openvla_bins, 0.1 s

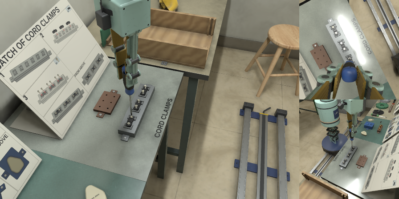R -63 -70 781, 0 70 72, 61 56 -55, 32. Camera 726, 0 -70 -71

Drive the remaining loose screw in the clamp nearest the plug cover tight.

128 128 128 128 107 106 0
